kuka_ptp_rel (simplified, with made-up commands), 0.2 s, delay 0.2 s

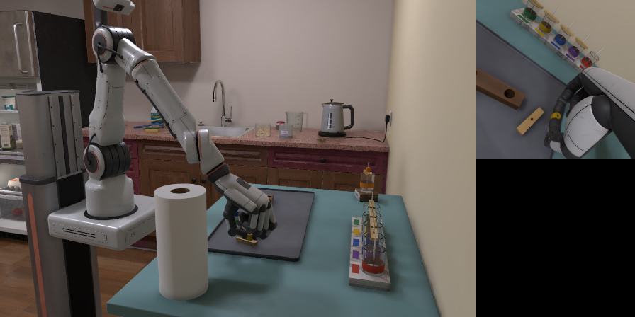R joints 12 6 130 47 17 -71, 570 -45 33, 0 -1 -100, 99 14 0, 1, tips 24 49 154, 26 82 156, 9 61 97, -14 57 87, -30 57 78. Torso joints 484. Base. Camera 938 -971 486, -39 89 -22, 92 40 0

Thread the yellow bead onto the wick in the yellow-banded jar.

PTP_REL {A1 -4.28, A2 4.40, A3 -8.56, A4 -14.18, A5 2.62, A6 16.22}
GRIP(0.0)
SET_thumb({thumb_x 0.2, thumb_y 1.6, thumb_z -0.8})
SET_index({index_x -0.1, index_y -2.5, index_z -1.1})
SET_middle({middle_x 0.0, middle_y 1.2, middle_z -2.5})
SET_ring({ring_x -0.1, ring_y 0.6, ring_z -2.5})
SET_little({little_x -0.6, little_y 1.5, little_z -2.0})
